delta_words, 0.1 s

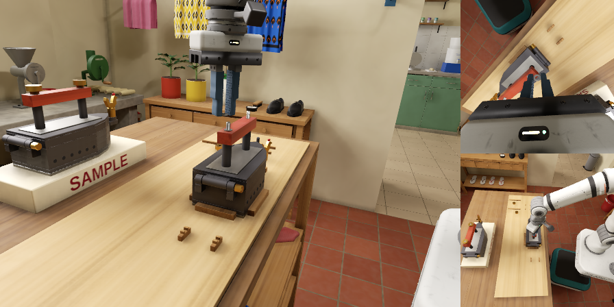R -6 109 524, 0 100 0, -87 -1 -50, 14. Camera 1139, 2 34 94, 100 -5 0

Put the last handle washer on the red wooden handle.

R right 8 up 2 away 19 tipaway 0 close 2
